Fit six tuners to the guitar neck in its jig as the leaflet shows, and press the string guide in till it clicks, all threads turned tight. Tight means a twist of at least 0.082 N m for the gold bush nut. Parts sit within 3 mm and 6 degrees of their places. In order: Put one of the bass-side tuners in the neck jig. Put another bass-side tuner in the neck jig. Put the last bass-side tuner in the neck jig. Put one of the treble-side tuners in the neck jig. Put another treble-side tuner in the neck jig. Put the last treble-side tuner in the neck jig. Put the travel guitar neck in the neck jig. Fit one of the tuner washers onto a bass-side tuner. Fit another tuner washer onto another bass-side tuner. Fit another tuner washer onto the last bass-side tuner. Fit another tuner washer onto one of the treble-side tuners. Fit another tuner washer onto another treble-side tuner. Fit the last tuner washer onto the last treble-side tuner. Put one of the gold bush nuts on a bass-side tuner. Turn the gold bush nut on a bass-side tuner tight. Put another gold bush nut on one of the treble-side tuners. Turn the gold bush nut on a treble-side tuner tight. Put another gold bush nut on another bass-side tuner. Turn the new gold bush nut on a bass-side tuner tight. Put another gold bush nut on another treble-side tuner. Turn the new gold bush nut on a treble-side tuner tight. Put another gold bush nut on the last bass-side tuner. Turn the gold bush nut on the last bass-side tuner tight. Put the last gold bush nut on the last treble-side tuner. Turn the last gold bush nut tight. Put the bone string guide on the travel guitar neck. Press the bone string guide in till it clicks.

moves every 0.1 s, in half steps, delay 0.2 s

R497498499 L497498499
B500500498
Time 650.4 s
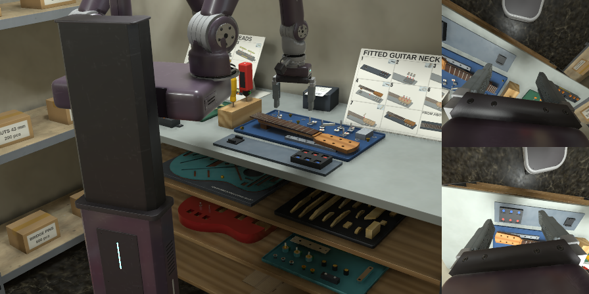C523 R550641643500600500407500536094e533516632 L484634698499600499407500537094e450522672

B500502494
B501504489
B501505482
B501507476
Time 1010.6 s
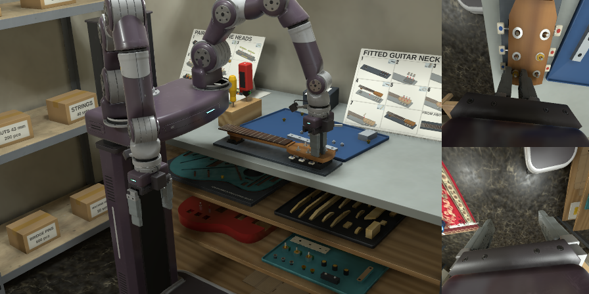C523 R450677551500600500563500578094e443553572 L568682648500600500559500581018e539563664

L498498501498384501500
L500498500498384501500
L500498500498384501500
L498498501500386500500
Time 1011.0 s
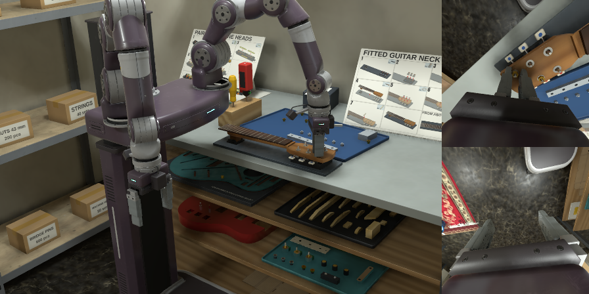C523 R450677551500600500563500578094e443553572 L568682648500600500475500597018e539563664

L499498503500384500500
L499500503498384501500
L498500501498384501500
L498498501500386500500
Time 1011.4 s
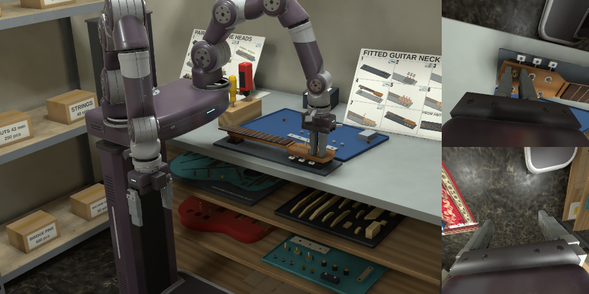C523 R450677551500600500563500578094e443553572 L568682648500600500410500544018e539563664

L498498501500420500500
L498498501500466500500
hold
hold
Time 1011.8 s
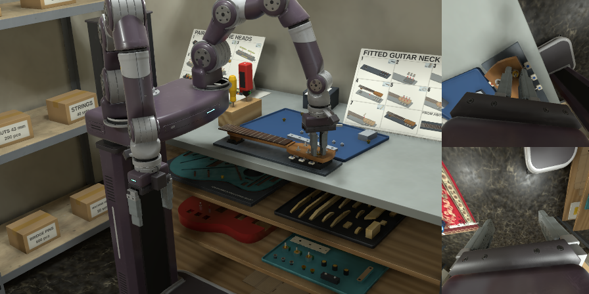C523 R450677551500600500563500578094e443553572 L568682648499600500403499477018e539563664

L499498503499500498489
hold
hold
hold
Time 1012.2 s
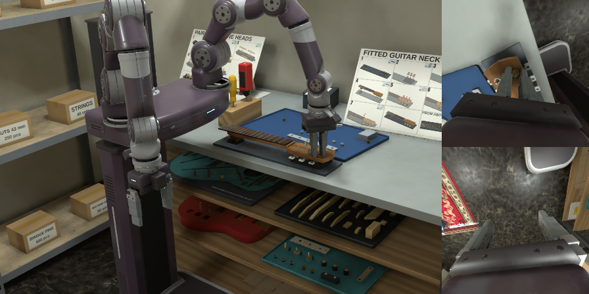C523 R450677551500600500563500578094e443553572 L568682648500600500403500476011e539563664

L498498501500502500500
L498500501500536500500
L498500501500582500500
L498500501502608499500
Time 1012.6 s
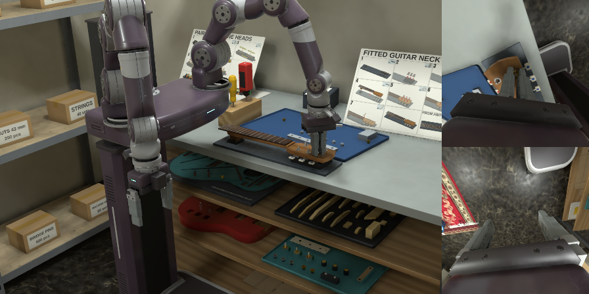C523 R450677551500600500563500578094e443553572 L568682648500600500401500486011e539563664

L498500501502614499500
L498500501500616500500
L498500501500616500500
L498500501500616500500
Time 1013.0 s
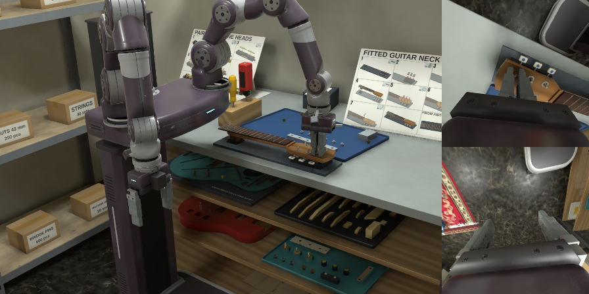C523 R450677551500600500563500578094e443553572 L568682648500600500424500565011e539563664

L498500501500616500500
L499500503502614499500
L499500503502616499500
L498500501502616499500
